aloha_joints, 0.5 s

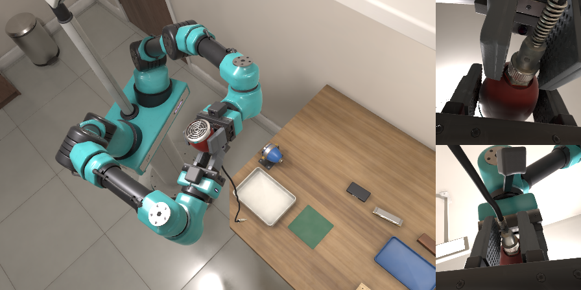R joints 8 30 49 79 102 87, 646 -269 595, -3 99 13, -98 0 -20, 24. L joints -34 52 32 87 65 -94, 630 -277 661, -15 -93 33, 97 -8 21, 60. Camera 952 -580 1396, -33 36 -87, 89 42 -16
[-0.594, 0.915, 0.558, 1.519, 1.130, -1.636, 0.64, 0.147, 0.524, 0.860, 1.381, 1.778, 1.522, 0.26]

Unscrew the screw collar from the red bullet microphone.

[-0.594, 0.917, 0.554, 1.519, 1.131, -1.635, 0.54, 0.139, 0.584, 0.746, 1.400, 1.895, 1.590, 0.26]
